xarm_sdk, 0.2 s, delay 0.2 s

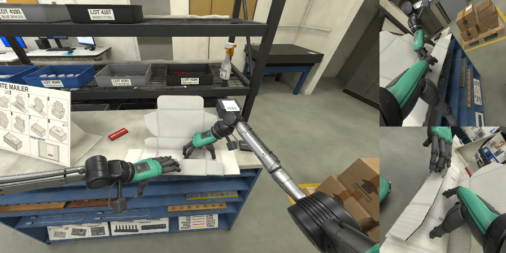R 508 -115 214, 3 3 -100, 17 99 3, 96, tips 16 -14 122, 24 106 124, 7 107 125, -10 40 66, -22 39 60. L 401 53 219, 10 -16 -98, -41 89 -19, 96, tips 15 36 106, 21 -130 107, 4 -130 108, -17 -115 114, -31 -125 83. Base. Head -8 36. Camera 106 -11 711, 77 -11 -63, -14 -99 1
right.set_servo_cartesian([507.9, -114.8, 214.1, 178.0, 1.7, 170.2])
right.set_gripper_position(850)
right.move_thumb(15.6, -14.2, 122.1)
right.move_index(23.5, 106.1, 124.2)
right.move_middle(7.0, 106.9, 124.8)
right.move_ring(-9.9, 40.1, 66.2)
right.move_little(-21.7, 38.9, 60.0)
left.set_servo_cartesian([400.9, 52.9, 219.0, -169.1, 1.5, -154.9])
left.set_gripper_position(850)
left.move_thumb(14.8, 36.1, 105.8)
left.move_index(21.3, -129.7, 106.8)
left.move_middle(4.1, -130.4, 107.7)
left.move_ring(-17.2, -114.7, 113.7)
left.move_little(-30.9, -125.2, 83.1)
base.move(0.0, 0.0, 0.0)
head.move(-8.1, 36.0)

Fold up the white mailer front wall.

right.set_servo_cartesian([504.4, -119.6, 191.8, 179.9, 0.3, 170.7])
right.set_gripper_position(803)
right.move_thumb(14.7, -7.2, 123.6)
right.move_index(23.6, 106.7, 124.2)
right.move_middle(8.2, 85.5, 127.0)
right.move_ring(-9.9, 40.1, 66.1)
right.move_little(-21.2, 38.7, 60.3)
left.set_servo_cartesian([370.4, 53.2, 196.0, -163.2, 4.3, -153.4])
left.move_thumb(14.3, 35.2, 106.3)
left.move_middle(4.1, -130.4, 107.6)
left.move_ring(-19.7, -123.6, 108.8)
left.move_little(-30.6, -125.1, 82.9)
base.move(-0.1, -0.1, 0.0)
